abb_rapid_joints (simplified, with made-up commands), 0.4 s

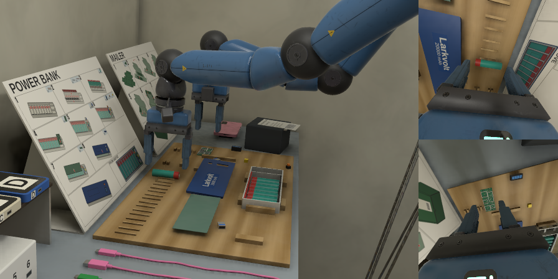R joints 5 23 82 0 -105 -92, 570 -259 83, 0 0 -100, -100 6 0, 46. L joints -23 44 41 0 -85 -67, 623 -15 52, 0 0 -100, 100 0 0, 78. Torso joints 733. Base. Camera 359 1089 435, 14 -95 -28, -98 -17 7
T_ROB_R: MoveAbsJ [5.0,22.9,82.5,0.0,-105.4,-91.8], v10, fine, tool0;
T_ROB_R: g_MoveTo 46.1;
T_ROB_L: MoveAbsJ [-23.0,43.6,41.3,0.0,-84.9,-67.1], v10, fine, tool0;
T_ROB_L: g_MoveTo 78.2;
Set_torso [733.4];
Set_base [0.0,0.0,0.0];

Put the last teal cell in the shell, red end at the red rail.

T_ROB_L: MoveAbsJ [-23.0,44.9,36.1,0.0,-81.0,-67.1], v60, fine, tool0;
Set_base [-0.1,0.0,0.0];
